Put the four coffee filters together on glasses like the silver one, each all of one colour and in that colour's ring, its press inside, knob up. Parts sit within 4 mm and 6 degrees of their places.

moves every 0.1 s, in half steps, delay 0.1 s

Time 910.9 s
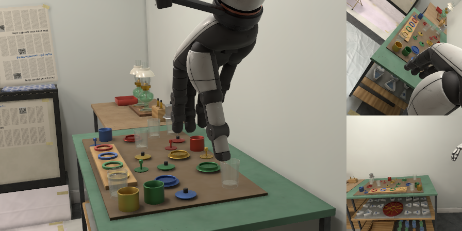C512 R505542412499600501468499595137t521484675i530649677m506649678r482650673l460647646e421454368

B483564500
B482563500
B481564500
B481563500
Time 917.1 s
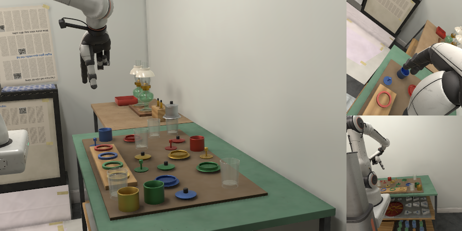C512 R423548620500600500469500595137t521484675i534648677m509649678r486557594l470555585e337461574

R496548502e522540503
R496542502e520540502
R496538502e519540504
R497542500e522540503
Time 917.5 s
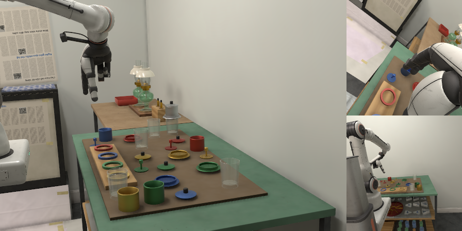C512 R423558620499600500469500595137t521484675i534648677m509649678r486557594l469555585e337470574

R497542500e522540503
R497538500e520540502
R496540502e519540504
R496542502e520540502
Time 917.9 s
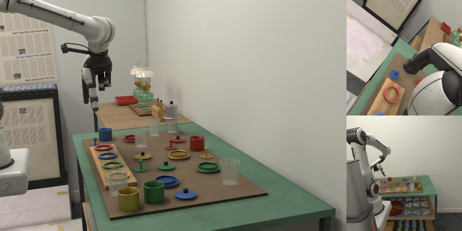C512 R423567620499600500469500595137t521484675i534648677m509649678r486557594l469555585e337479574

R496540502e520540502
R499532502e518540503
R499518502e518530503
hold
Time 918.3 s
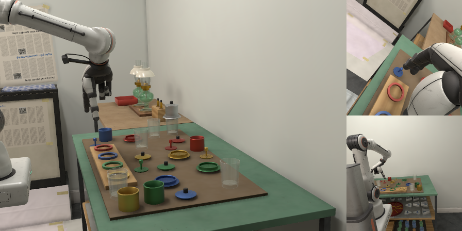C512 R423575620499600500469500595137t521484675i534648677m509649678r486557594l469555585e337487574

hold
hold
hold
hold
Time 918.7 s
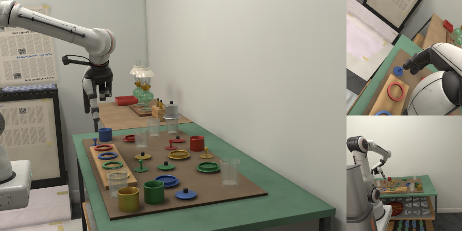C512 R424575620500600500469500595137t521484675i534648677m509649678r486557594l469555585e337487574

R506504516500514500500t500505501i500492501m500495500
R516504533500528500500t500510501i500486501m500489500
R522504542500534500500t500511501i500487500m500488500
R524504542501536498500t500513500i500489500m500488500
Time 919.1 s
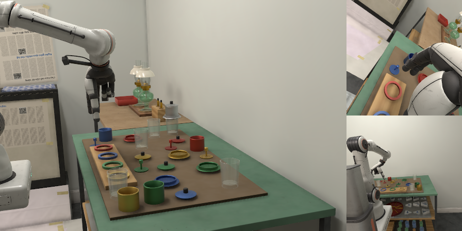C512 R426575624499600499482500598125t522492676i534636678m509641678r486557594l469555585e337487574

R525502545501538498500t500512500i500488500m500488500
R525502545500538497500t500512500i500488500m500488500
R525502545501538496500t500513500i500489500m500488500
R525502545502538497500t500512500i500495500m500488500
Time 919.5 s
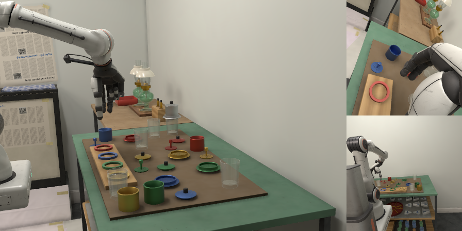C512 R433576633498600498510502599095t522507677i534621678m509626678r486557594l469555585e336487574

R523502543502538497500t500509500i500495500m500495500
R525502545502538497500t500503500i500496500m500495500
R525502545502538497500t500499500i500499500m500499500
R525504545501538496500t500504500i500498500m500496500r500500498l501500498
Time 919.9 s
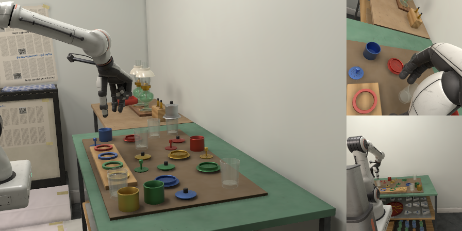C512 R439576643498600499538502593077t522517677i534615678m509616678r486557594l469555585e336487573

R525504545501538496500t499500500i500499500m500499500r500500499l501500500
R525502545501538496500t500504500i500497500m500498500r500500499l501500499
R525502545500538497500t499500500i500499500r500500501l500500501
R525504545500536497500t501500500i500501500
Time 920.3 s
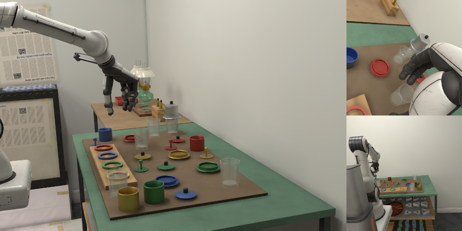C512 R445577652498600499563502578073t521519677i534613678m509614678r486557593l470555584e340487574

R525504545502538497500t500499500i500501500
R525502545502538497500
R525502545500538497500
R526504546500538497500
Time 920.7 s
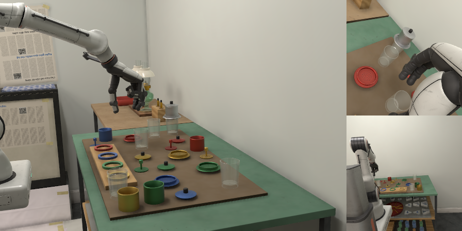C512 R451577661498600500582501557074t521519677i534614678m509614678r486557594l470555585e345487579

R526504546500538497500
R525504545500538497500
R525504545500538497500
R525504545500538497500
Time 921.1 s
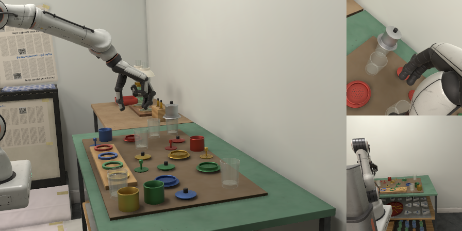C512 R457578671499600500595501532074t521519677i534614678m509614678r486557594l470555585e353489587

R525506545500538497500
R525506545500536497500
R526506543498536499500
R526506543498536499500
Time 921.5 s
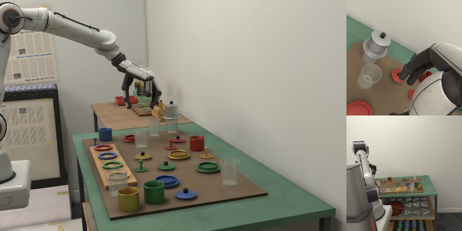C512 R464578680499600501600501504074t521519677i534614678m509614678r486557594l470555585e362493600

R523508543498536499500
R523508543500536497500
R523508543500536497500
R524508542500536500500
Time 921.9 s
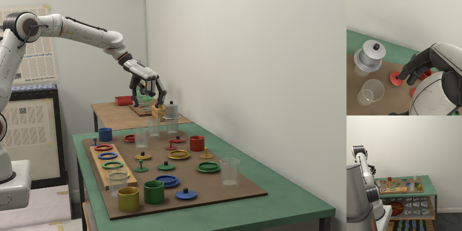C512 R469579689500600500598500479074t521519677i534614678m509614678r486557594l470555585e368499610

R521512537500532500500
R516514529500524500500
R508510516500514500500
hold
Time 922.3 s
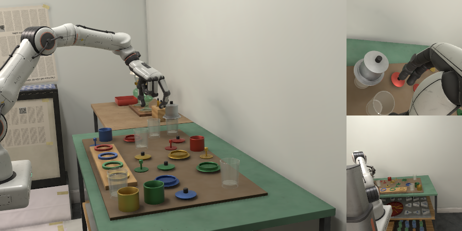C512 R475581697500600500589500454074t521519677i534614678m509614678r486557594l470555585e378513625

hold
hold
hold
hold
R495504497
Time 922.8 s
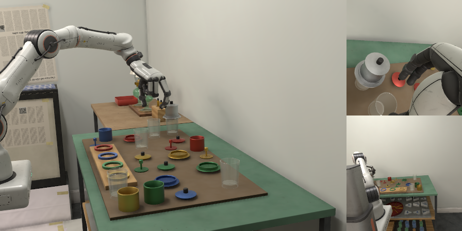C512 R475581697500600500589500454074t521519677i534614678m509614678r486557594l470555585e378513625

hold
hold
hold
R493524500500498500500
R490544503
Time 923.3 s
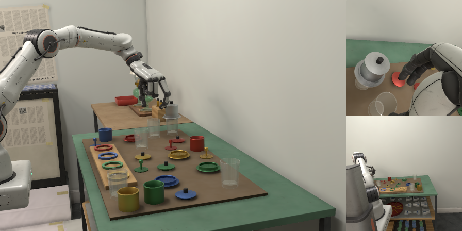C512 R474583697500600500589500455074t521519677i534614678m509614678r486557594l470555585e377512625

R492554504
R496546502501498498500
R496528499
hold
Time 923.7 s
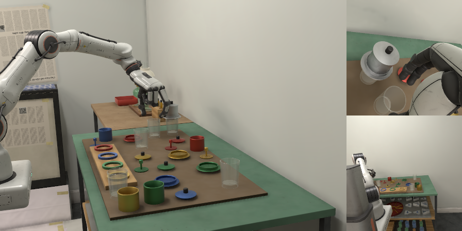C512 R474593698500600500590500456074t521519677i534614678m509614678r486557594l470555585e377513625

hold
hold
R498524499t500503500i500497500m500497500
R500544500497502500500t500505500i500495500m500495500
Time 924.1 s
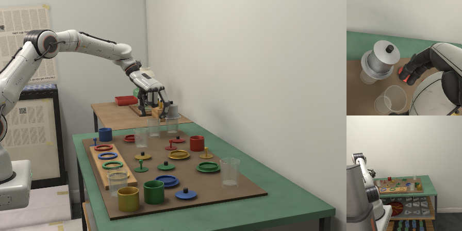C512 R474594698500600501590500456073t521519677i534613678m509613678r486557594l470555585e377513626

R498544499t500505500i500495500m500495500
R498526499t500504500i500495500m500495500
R497512498t500504500i500495500m500495500
Rt500504500i500495500m500495500
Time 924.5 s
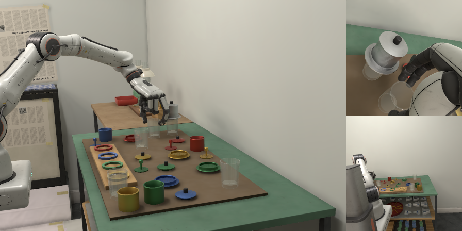C512 R474601698500600499589500455060t522525677i534607678m509606678r486557594l470555585e379515627

Rt500504500i500495500m500495500
Rt500504500i500495500m500495500
Rt500504500i500495500m500499500
Rt500501500i500499500m500499500
Rt500505499i500499499m500498499r500500499l501500499
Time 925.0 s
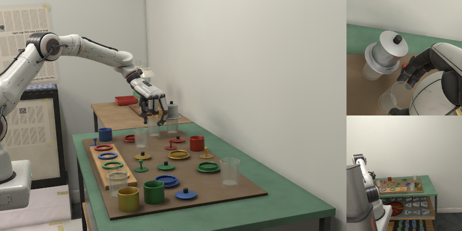C512 R474601698500600499589500455053t522528677i534601678m509602678r486557594l470555585e379515627

Rt500508498i499497499m500495498r500500496l501500496
Rt500510498i499495499
Rm500495499r500500496l501501496
Rt500510499i500495499m500495499r500500496l501501496
Rr500500496
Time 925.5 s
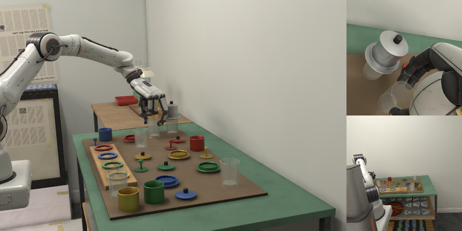C512 R474601698500600499589500455051t521529676i533601678m509601678r486557589l470556580e379515627

Rr500501496l500501497
Rr500501496l500501497
hold
Rt501510499r500501496l500501497
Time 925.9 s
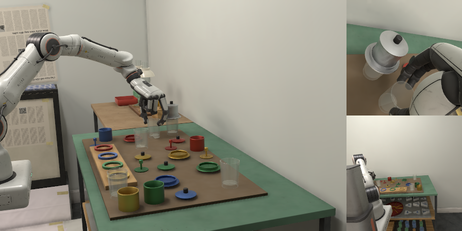C512 R474601698500600499589500455051t521529677i534601678m509601678r486558584l470557576e379515627

hold
hold
R495484497500498500500t501510498r499502498l500501499
R488466489500494500500
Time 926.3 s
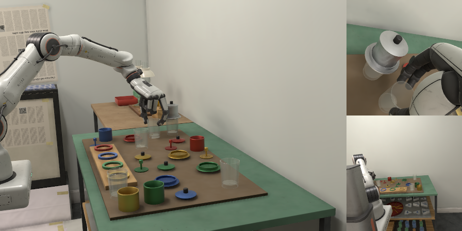C512 R474600698500600499589500455051t522529677i534601678m509601678r486558581l469558573e378515627

R473458469501488498500
R455462449500480500500
R441470434500472500500
R434480426500470500500
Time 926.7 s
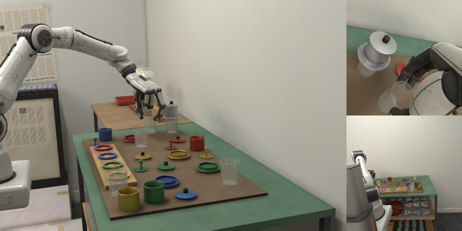C512 R467592691500600499594500466051t522529676i534601678m509601678r486560580l469559572e369501613

R432488423500468500500
R432490420499466502500
R429494417499466502500
R427498416499466502500
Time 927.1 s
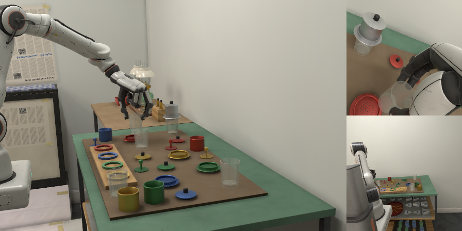C512 R452589673500600500600500492051t522529676i534601678m509602678r486560580l469559572e353489591

R427502416497466500500
R427504419497466500500
R430506423499468502500
R438508429498472503500
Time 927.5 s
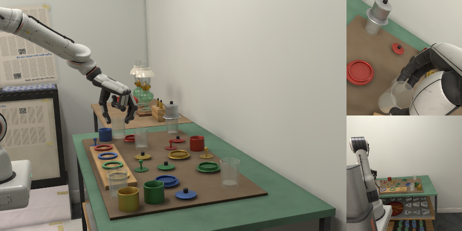C512 R436589656501600500598499519051t522529676i534601678m509601678r486560580l469559572e336487570

R449512444498476503500
R467514464499484502500
R483510483
R491506496499498502500
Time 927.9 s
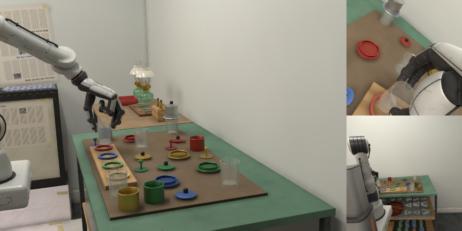C512 R427592644501600499594499534051t522529676i534601678m509601678r486560580l469559572e326489561

R496502502
hold
R498502503499502502500
R497508505497502500500
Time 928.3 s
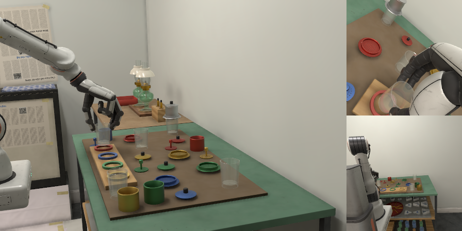C512 R427592644501600499594500535051t522529676i534601678m509602678r486560580l469559572e326489561

R495516507
R494520505
R495522504
R496518502
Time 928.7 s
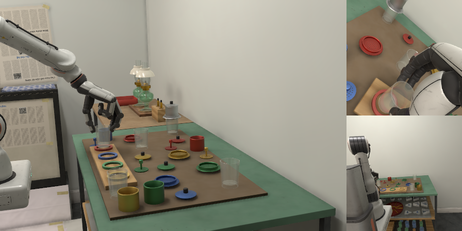C512 R426595645500600498594501534051t522529676i534601678m509602678r486560580l469559572e328488563

R497510500
R497504500
hold
hold
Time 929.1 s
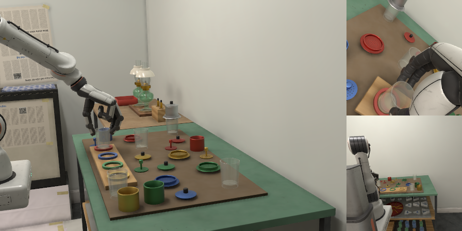C512 R426597645500600498594501534051t522529676i534601678m509601678r486560580l469559572e329488563

hold
hold
R497504505
R497506505
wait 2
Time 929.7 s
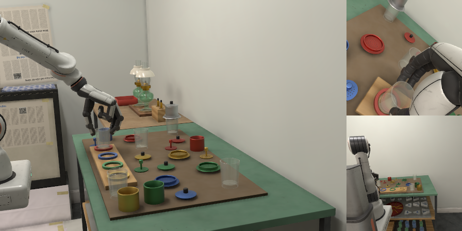C512 R426597645500600498594500534051t522529676i534600678m509601678r486560580l469559572e329488564

R496506502498498499500t501506499i499498500m500497499
R496506502498496499500t500501500i500499500m500499500
R496504502500496500500t500499500i500501500m500501500
R496500502t500499500i500502500m500502500
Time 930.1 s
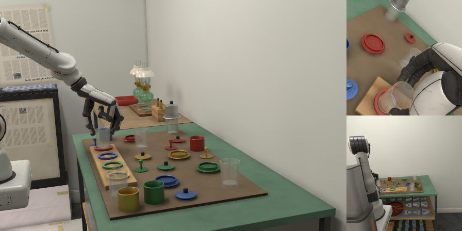C512 R426597645500600498593500536053t522528676i534601678m509602678r486560580l469559572e329488564

R496482502500498500500t500498500i500503500m500502500
R498462503t500498500i500503500m500503500
R505450503500498500500t500493500i500508500m500508500r500499502l501498503
R517454507499496502500t500492500i500510500m500510500r500499505l501497504
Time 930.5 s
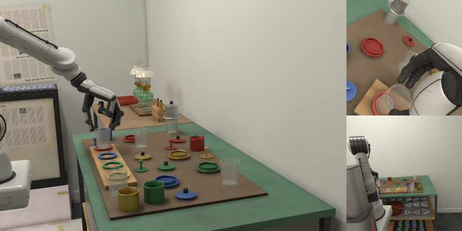C512 R427589645501600498593500537061t521524676i534606678m509607678r486559580l469559573e326489562

R544468517500492500500t500494500r500499505l501497508
R570484525502488501500r500499509
R590502529502484501500r500499507l501499505
R598514531501484498500r500499507
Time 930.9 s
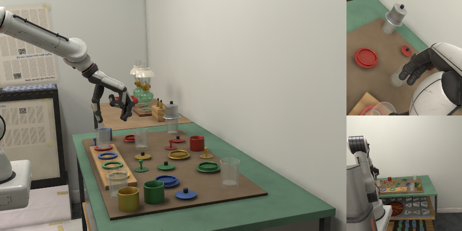C512 R441585650499600498589502545074t521518676i534613678m509614678r486558590l469556581e335487571

R595526528501484498500r500500503l501500503
R585532526504486498500r500500502
R565532519504490498500l500500502
R540528513502494497500
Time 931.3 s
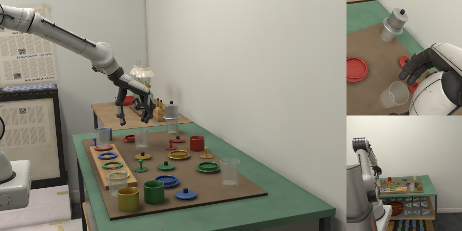C512 R460591655498600498584502554074t521518676i534614678m509614678r486557594l470555584e352488582

R517518507
R503508502502500497500
R497502500
hold
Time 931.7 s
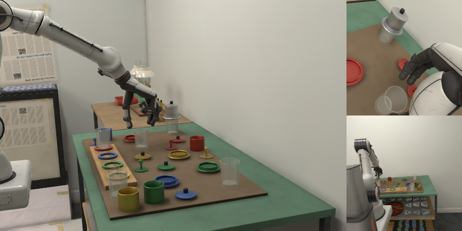C512 R463593656499600499583501556075t521518676i534614678m509614678r486557594l469555585e355488584

hold
hold
R497524500t500505500i500495500m500495500
R497544500
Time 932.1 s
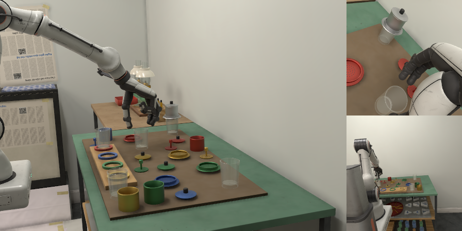C512 R463594656500600500583500556073t521519676i534613678m509613678r486557594l469555585e355488584

R497544500t500505500i500495500m500495500
R497526500t500504500i500495500m500495500
R497514500t500504500i500495500m500495500
R497506500t500504500i500496500m500495500
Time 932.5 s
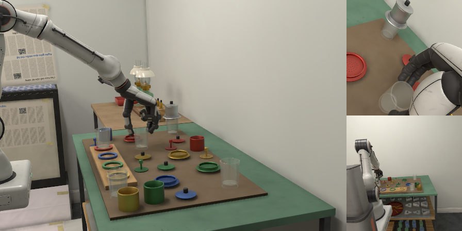C512 R463601656500600500583500556059t522525677i534605678m509606678r486557594l469555585e357489585

Rt500504500i500496500m500495500
Rt500504500i500496500m500495500
Rt500504500i500496500m501500500
Rt499500500i500501500m500499500
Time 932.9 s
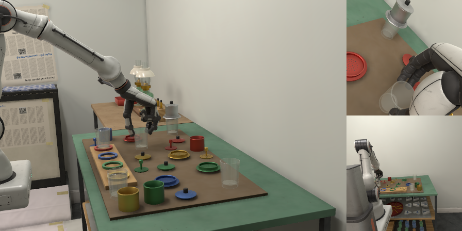C512 R463601656500600500583500555053t522528677i534601678m509602678r486557594l469555585e357489585

Rt500504499i500499500m500498499r500500499l501500499
Rt501508499i499497500m500495499r500500496l501501497
Rt501510498i499495499m500494498l501501496
Rr500500496l501501496
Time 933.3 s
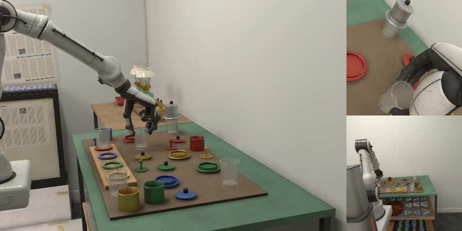C512 R463601656500600500583500555051t522529676i534601678m509602678r486557590l470556582e357489585

Rt500510499i500495499m500493499r500500496l501501496
Rm500494499r500500496
Rr500501496l500501497
R497498500r500501496l500501497
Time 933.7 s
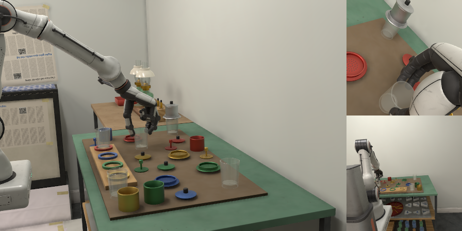C512 R463601656500600500583500555051t522529677i534600678m509601678r486557586l470557578e357489585

hold
R499500502t501511498r499501496l500501497
hold
hold
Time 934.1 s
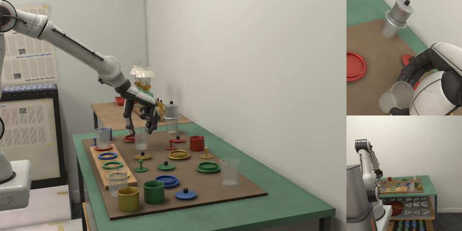C512 R463601656500600500583500555051t522529677i534601678m509601678r486559581l469559574e357489585

R494482498498498499500r500502498l500501499
R489464492498496499500
R475456473500492500500
R458460448500486500500
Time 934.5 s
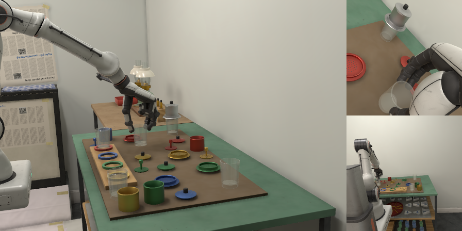C512 R461594653500600499581500558051t522529677i534601678m509601678r486560580l469560573e352488582

R445468429500480500500
R437480419499478502500
R435492415499476502500
R434498414499476502500
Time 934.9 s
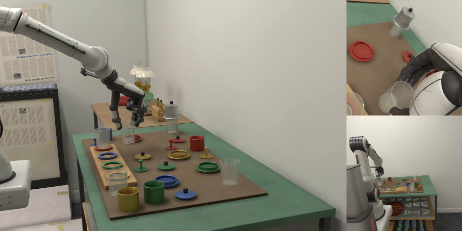C512 R448589636502600499571499570051t522529677i534601678m509601678r486560580l469560572e336487573

R436504418498478503500
R442510427498480503500
R456516444498484503500
R471518462498488503500
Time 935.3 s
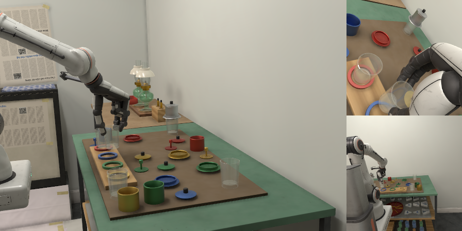C512 R436590620502600500560499580051t522529677i534601678m509601678r486560580l469560572e323488571

R484514481
hold
R497502500496500502500
hold
